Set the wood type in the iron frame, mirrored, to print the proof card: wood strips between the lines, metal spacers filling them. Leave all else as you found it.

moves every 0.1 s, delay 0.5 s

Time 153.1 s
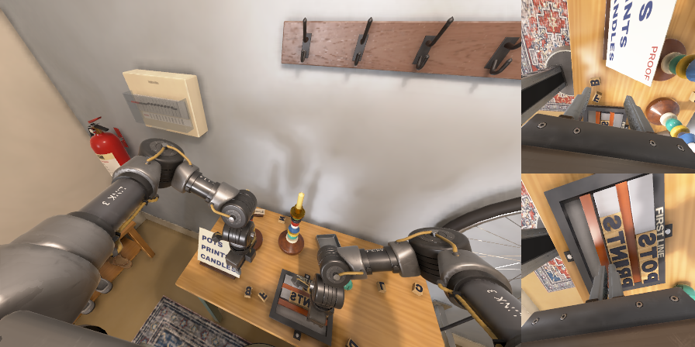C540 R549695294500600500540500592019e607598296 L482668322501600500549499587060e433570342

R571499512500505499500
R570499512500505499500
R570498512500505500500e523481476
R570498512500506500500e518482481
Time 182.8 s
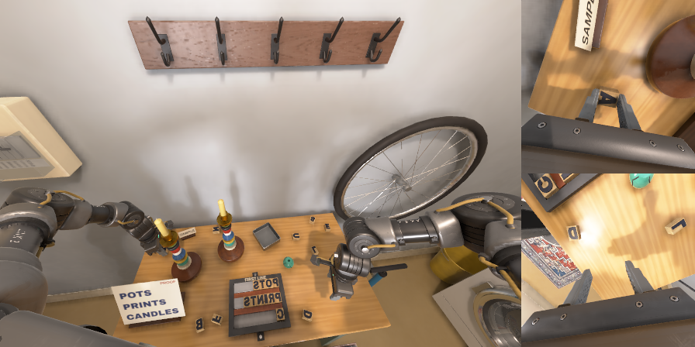C540 R560679307500600500516500599060e610577303 L386701351510599505540500408033e368581311

L535453511500472500500e504478508
L537455508500471500500e509477513
L540457505500470500500e512480515
L541461501499468500500e515484516
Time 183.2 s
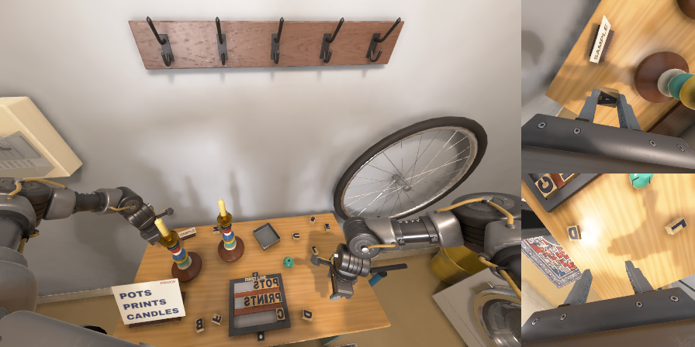C540 R560679307500600500516500599060e610577303 L394682355509599506559500419033e365571311

L542465497499467500500e520485519
L543473489499466500500
L545480481500466500500
L545489474500466500500e530488524
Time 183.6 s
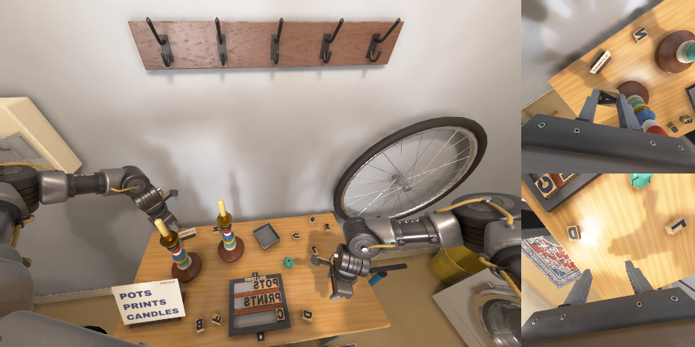C540 R560679307500600500516500599060e610577303 L408663359506599509585500447033e368563315

Re501498500 L543497468500468500500e537483525
Re501498500 L542506461499469500500e542486526
L540512458499470500500e545498525
Re500497501 L539518455499471500500e551501524
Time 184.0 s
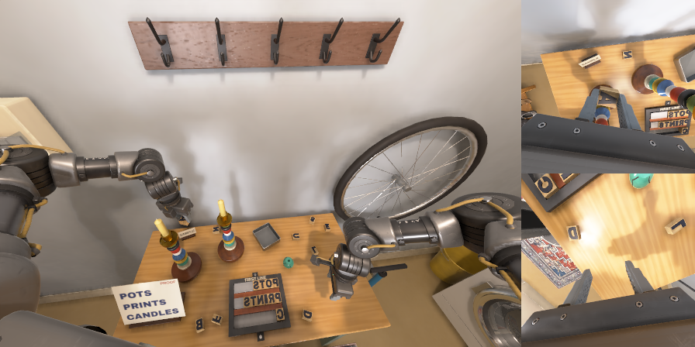C540 R560680307500600500516500599060e610577303 L424650356501599511599500490033e376559323

L537522454500473499500e556506522
L535525454500474500500e560515519
L536527454499475500500e562524514
L537529455499476500500e564529509
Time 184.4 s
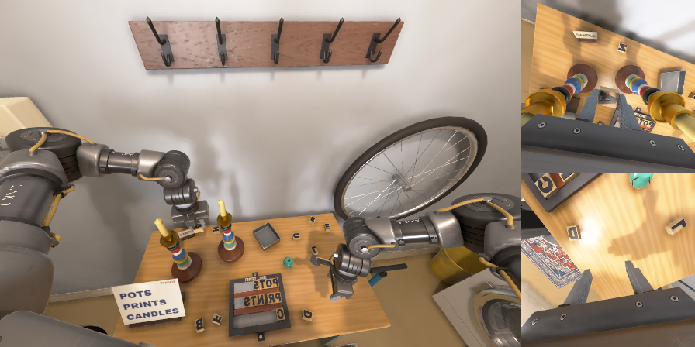C540 R560680307500600500516500599060e610577303 L441649343496599510595500532033e392556333

L538530456500476499500e569525504
L538532458500475500500e571523499
L539532461500475500500e567525493
L542532464500474500500
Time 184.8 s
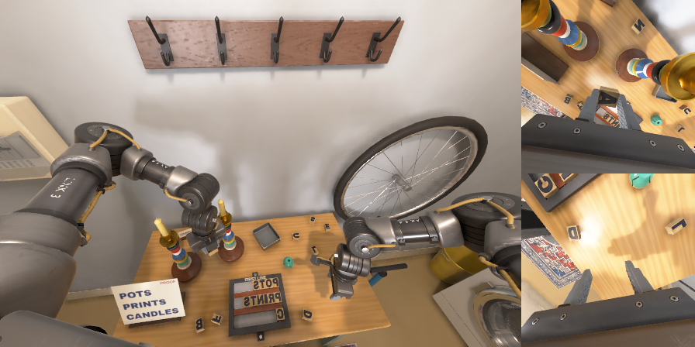C540 R560679307500600500516500599060e610576303 L456657325493599508577500564033e416562341

L544531467500474500500
L547530472500473499500
L547530476500474499500
L544528482500476499500
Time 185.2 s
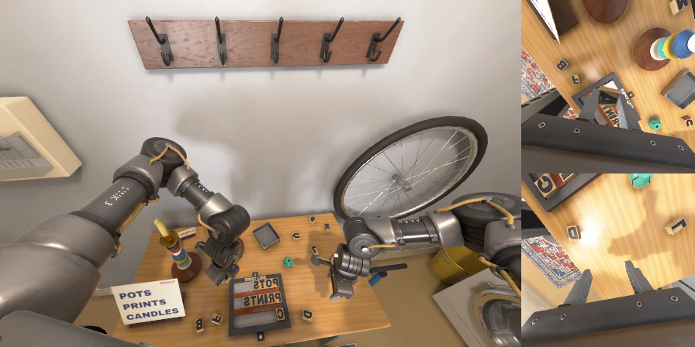C540 R560679307500600500516500599060e610577303 L471670308491599505552500586033e444574341

L537525487500480500500
L529521492500484500500
L521517495500489499500e514508490
L513513498500493499500
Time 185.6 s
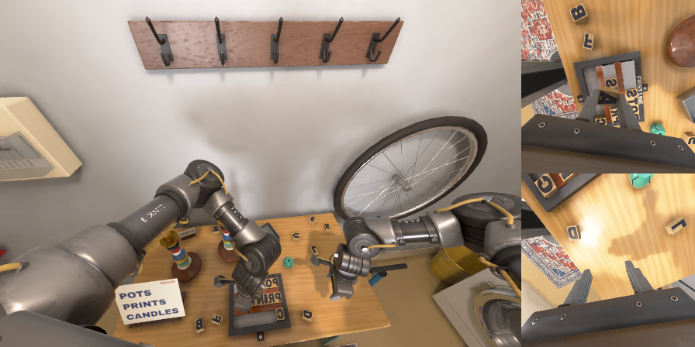C540 R560679307500600500516500599060e610577303 L489682296489599502518500598033e463588333

L507510500500496500500
L502506500
hold
L500502500
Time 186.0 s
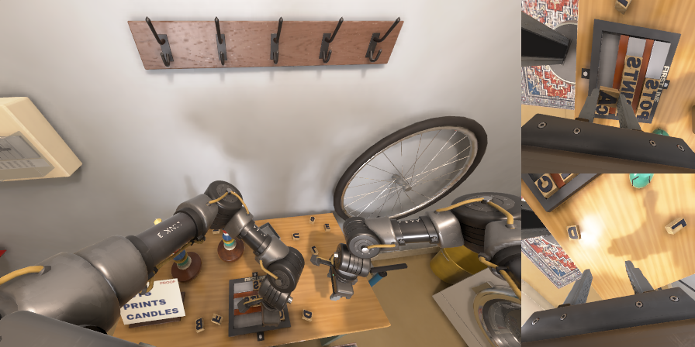C540 R560679307500600500516500599060e610577303 L503691291489599499492500600033e471595326

hold
hold
hold
hold
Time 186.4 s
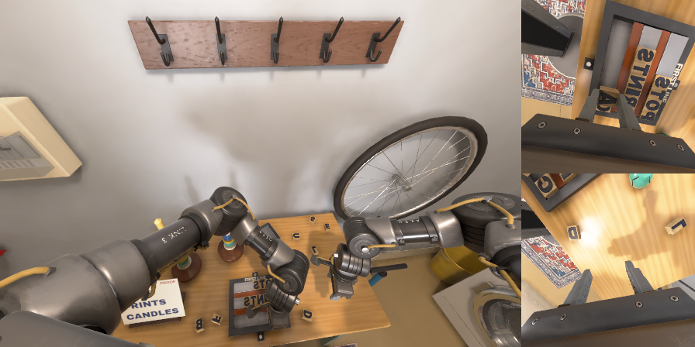C540 R560679307500600500516500599060e610577303 L506694291489599498487500599033e472597325

L500501499
L499501498
L499502498501501500500
L499504499
L500505499
L500506500
L500507500
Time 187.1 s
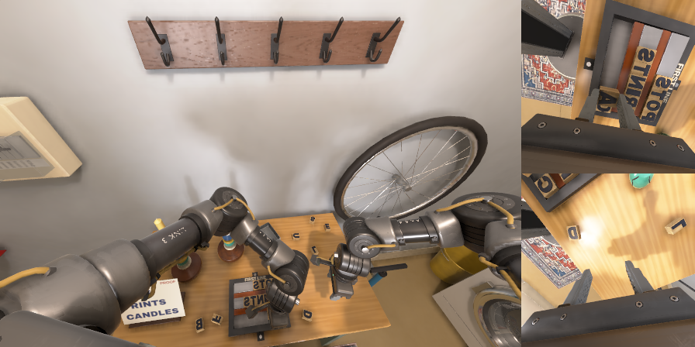C540 R560679307500600500516500599060e610577303 L506694290489599498487500599033e473597325

L500507500
L500507500
L500507500
L500508500
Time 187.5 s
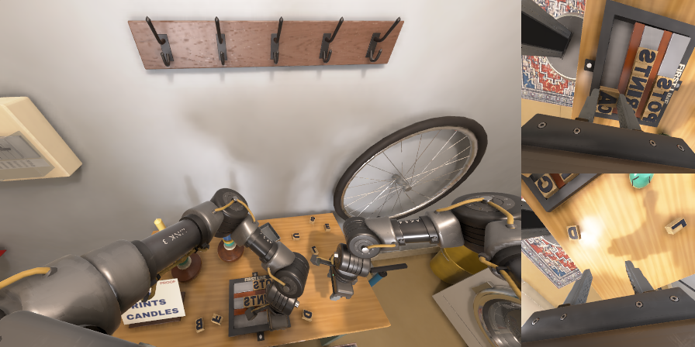C540 R560679307500600500516500599060e610577303 L506695290489599499488500599033e473598324

L500508500
L500507500
L501506501
L503506501
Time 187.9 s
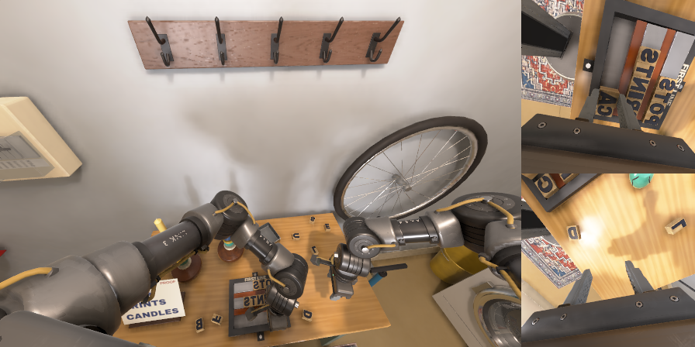C540 R560679307500600500516500599060e610577303 L506697290489599499488499599033e473599323

L504505501
L504504501
L503503501
L501503501
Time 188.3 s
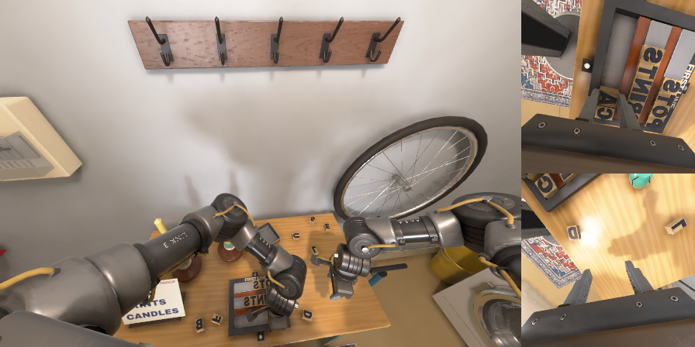C540 R560679307500600500516500599060e610577303 L506700290489599499488500599033e472601323

L500503500
hold
hold
L500501500
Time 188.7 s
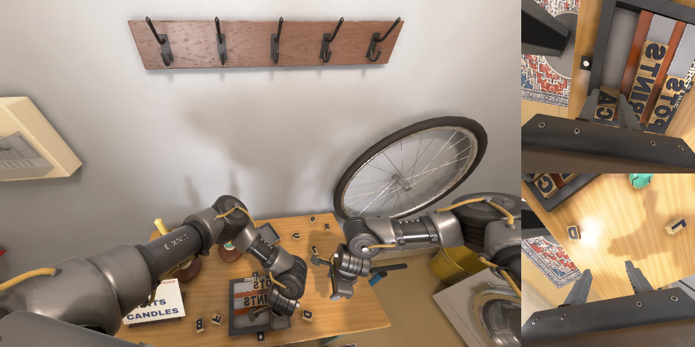C540 R560679307500600500516500599060e610577303 L507701291489599499488500599033e473602322

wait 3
L500501500500500500510
L500501500500500500508
hold
hold
L500499500
